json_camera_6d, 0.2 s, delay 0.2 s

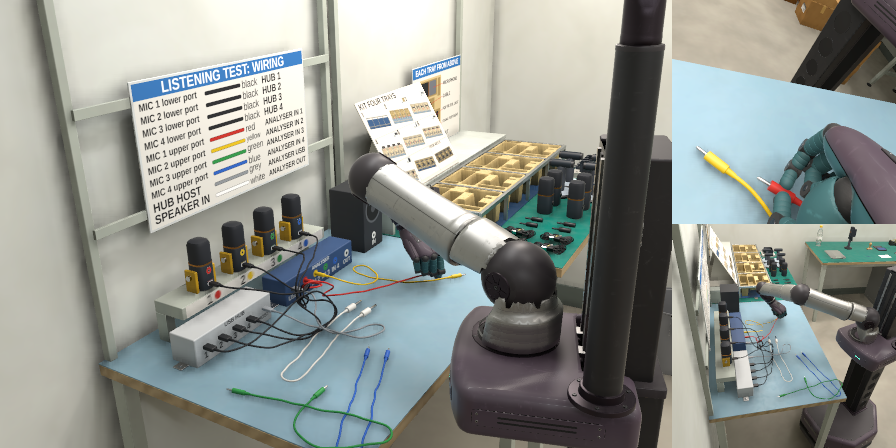R 234 128 1642, 17 87 47, 46 36 -81, 0, tips 18 36 106, 19 54 108, 7 43 66, -10 40 58, -21 40 53. Base. Camera 729, -4 -93 -35
{"arm": {"position": [0.234, 0.128, 1.642], "rotation": [0.871, -0.354, 0.339, 0.461, 0.355, -0.813], "gripper": 0.000, "thumb": [0.018, 0.036, 0.106], "index": [0.019, 0.054, 0.108], "middle": [0.007, 0.043, 0.066], "ring": [-0.010, 0.040, 0.058], "little": [-0.021, 0.040, 0.053]}, "base": [0.000, 0.000, 0.000]}

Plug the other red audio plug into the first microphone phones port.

{"arm": {"position": [0.234, 0.117, 1.639], "rotation": [0.871, -0.354, 0.339, 0.461, 0.355, -0.813], "gripper": 0.000, "thumb": [0.020, 0.054, 0.096], "index": [0.023, 0.037, 0.097], "middle": [0.007, 0.044, 0.063], "ring": [-0.010, 0.041, 0.057], "little": [-0.021, 0.041, 0.052]}, "base": [0.000, 0.000, 0.000]}
